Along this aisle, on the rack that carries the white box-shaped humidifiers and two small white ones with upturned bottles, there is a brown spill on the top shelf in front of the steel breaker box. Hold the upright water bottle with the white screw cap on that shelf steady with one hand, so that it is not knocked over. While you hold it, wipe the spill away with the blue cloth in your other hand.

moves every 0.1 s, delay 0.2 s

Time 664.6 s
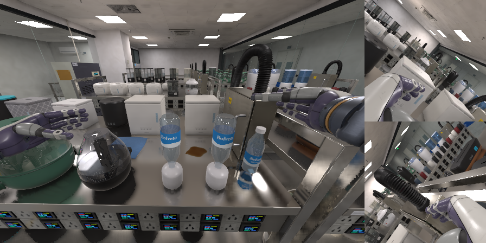C524 R556516328451510586587504549096t515488623i521606624m504606625r487607622l472604602e632540266 L426535326593508537535517408096t515512623i521394624m504394625r487393622l472396602e372604241 E501525

hold
R500499500 L500498500
R500495500e500495500 L500495500e500495500
R500489500e500489500 L500489500e500489500
R500483500e500483500 L500483500e501484500
R500478500e500478500 L500478500e500478500
R500474500e500475500 L500474500e499474500
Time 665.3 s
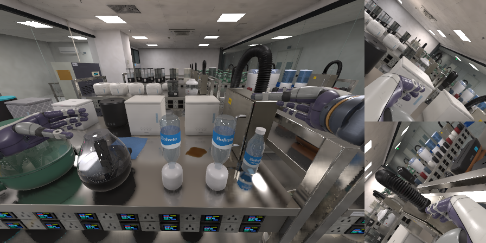C524 R556516327451510586587504549096t515488623i521606624m504606625r487607622l472604602e632540266 L426535326593508537535517408096t515512623i521394624m504394625r487393622l472396602e372604241 E501525

R500470500e499473501 L500471500e497471501
R500473500e499475501 L500472500e498473501
R500474500e500476501 L500473500e499474501
R500475500e500475500 L500475500e500475500
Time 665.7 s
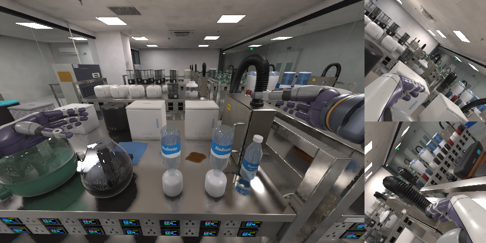C524 R556515328451510586587504549096t515488623i521606624m504606625r487607622l472604602e632539267 L426534326593508537535517408096t515512623i521394624m504394625r487393622l472396602e371603241 E501525

R500475500e500475500 L500475500e500475500
R500476500e500476499 L500477500e501477499
R500476500e500476500 L500476500e500476500
R500477500e500476500 L500477500e501477500
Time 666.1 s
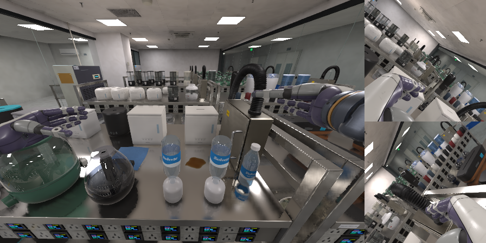C524 R556514328451510586587504549096t515488623i521606624m504606625r487607622l472604602e632539267 L426533326593508537535517408096t515512623i521394624m504394625r487393622l472396602e371602241 E501525

R500476500e500475500 L500476500e500476500
R500475500e500475500 L500475500e500475500
R500475500e500475500 L500475500e500475500
R500475500e500475500 L500475500e500475500
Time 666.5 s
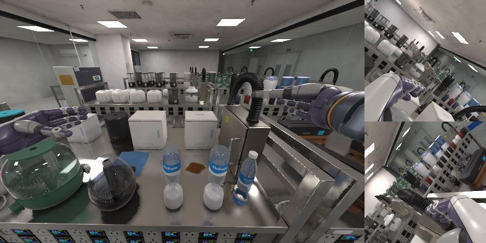C524 R556514328451510586587504549096t515488623i521606624m504606625r487607622l472604602e632539267 L426533326593508537535517408096t515512623i521394624m504394625r487393622l472396602e371603241 E501525

R500476500e500476500 L500476500e500476500
R500477500e500477500 L500477500e500477500
R500478500e500477500 L500478500e500478500
R500477500e500477500 L500477500e500477500
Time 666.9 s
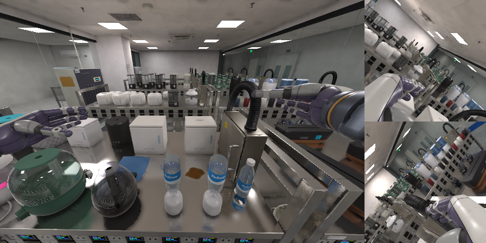C524 R556514328451510586587504549096t515488623i521606624m504606625r487607622l472604602e632539267 L426533326593508537535517408096t515512623i521394624m504394625r487393622l472396602e371603241 E501525

R500477500e500477500 L500477500e500477500
R500477500e500477500 L500477500e500477500
R500478500e500477500 L500478500e501478500
R500480500e501478499 L500480500e502480499
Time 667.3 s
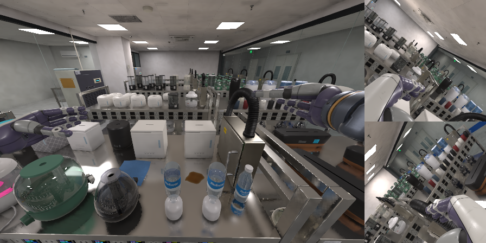C524 R556514328451510586587504549096t515488623i521606624m504606625r487607622l472604602e632539267 L426533326593508537535517408096t515512623i521394624m504394625r487393622l472396602e371602241 E501525

R500485500e501481499 L500485500e504484498
R500491500e501487499 L500490500e503490498
hold
L500499500
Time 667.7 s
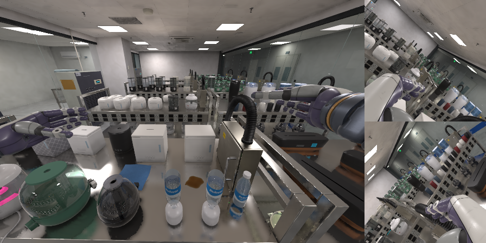C524 R556515328451510586587504549096t515488623i521606624m504606625r487607622l472604602e632540266 L426534326593508537535517408096t515512623i521394624m504394625r487393622l472396602e372604241 E501525

R500499500
hold
hold
hold
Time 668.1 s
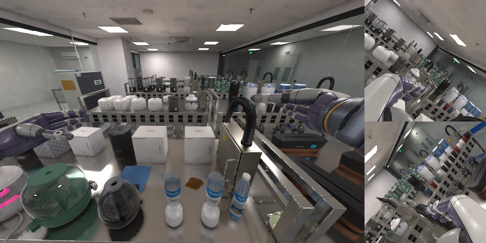C524 R556517328451510586587504549096t515488623i521606624m504606625r487607622l472604602e633540266 L426535326593508537535517408096t515512623i521394624m504394625r487393622l472396602e372605240 E501525

B500500493
B500500478
B500500460
B500500445
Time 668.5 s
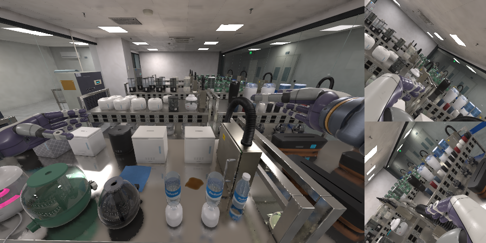C524 R556516327451510586587504549096t515488623i521606624m504606625r487607622l472604602e633540266 L426535326593508537535517408096t515512623i521394624m504394625r487393622l472396602e372604241 E501525

B500500435
B500500430
B500500432
B500500438
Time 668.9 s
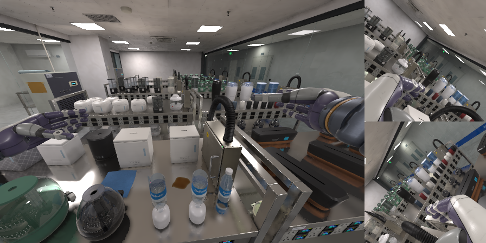C524 R556516327451510586587504549096t515488623i521606624m504606625r487607622l472604602e634540263 L426535326593508536535517408096t515512623i521394624m504394625r487393622l472396602e373604244 E501525

B500500451
B500500467
B500500485
hold
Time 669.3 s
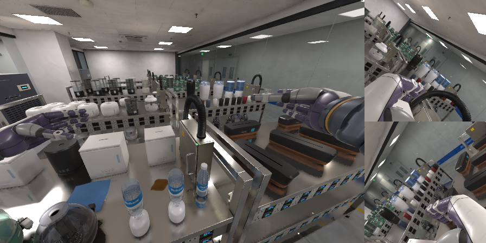C524 R556516327451510586587504549096t515488623i521606624m504606625r487607622l472604602e633540265 L426535326593508536535517408096t515512623i521394624m504394625r487393622l472396602e372604242 E501525

hold
hold
hold
hold
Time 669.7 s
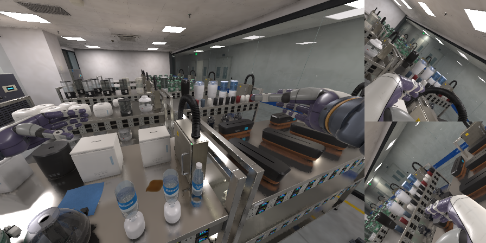C524 R556516327451510586587504549096t515488623i521606624m504606625r487607622l472604602e633540266 L426535326593508537535517408096t515512623i521394624m504394625r487393622l472396602e372604240 E501525

hold
hold
hold
hold
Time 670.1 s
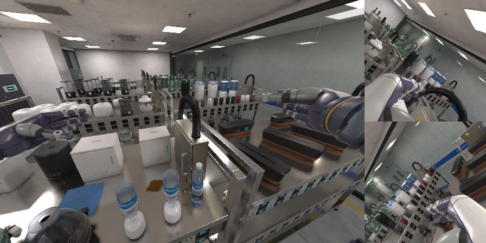C524 R556516327451510586587504549096t515488623i521606624m504606625r487607622l472604602e632540266 L426535326593508537535517408096t515512623i521394624m504394625r487393622l472396602e372604240 E501525

E508508
E528530
E552556
E566571
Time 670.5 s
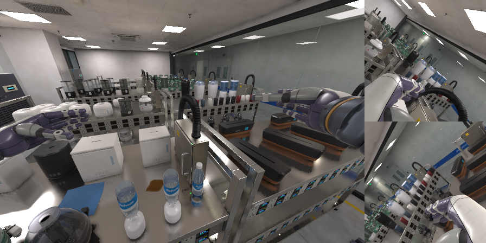C525 R556516327451510587587504549096t515488623i521606624m504606625r487607622l472604602e633540266 L426535326593508536535517408096t515512623i521394624m504394625r487393622l472396602e372604241 E501525

E559563
hold
hold
hold
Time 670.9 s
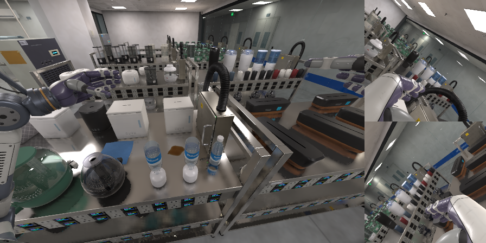C540 R579510313474510596596504526096t515488623i521606624m504606625r487607622l472604602e638534234 L453529343599508512511517402096t515512623i521394624m504394625r487393622l472396602e380599274 E515540

hold
hold
hold
hold
